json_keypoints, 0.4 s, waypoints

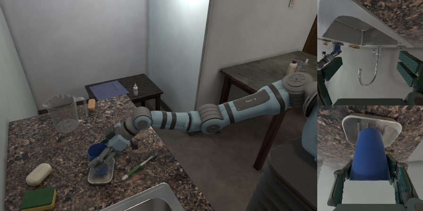R 675 -440 93, 71 -19 -68, 26 97 -1, 69. L 527 239 98, 63 -67 -38, 69 72 -12, 120. Camera 719 149 700, -36 -74 -56, -90 43 2
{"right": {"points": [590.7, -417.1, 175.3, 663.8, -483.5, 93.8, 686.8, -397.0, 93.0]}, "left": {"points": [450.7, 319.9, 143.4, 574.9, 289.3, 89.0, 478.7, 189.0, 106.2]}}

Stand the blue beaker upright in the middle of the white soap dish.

{"right": {"points": [590.7, -416.0, 160.4, 664.6, -479.4, 78.8, 686.0, -398.7, 78.2]}, "left": {"points": [450.8, 320.5, 143.4, 574.9, 289.8, 89.1, 478.7, 189.5, 106.2]}}
